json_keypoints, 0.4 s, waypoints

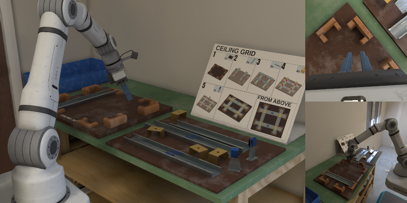R 567 275 937, 31 -16 -94, -48 -88 0, 21. Camera -336 -1067 1471, 57 75 -33, 79 -61 -3
{"arm": {"points": [529.8, 294.9, 1049.8, 576.6, 293.3, 937.4, 556.9, 257.0, 937.3]}}

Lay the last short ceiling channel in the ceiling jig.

{"arm": {"points": [578.6, 156.7, 1047.6, 620.8, 136.5, 935.2, 588.3, 111.0, 935.2]}}
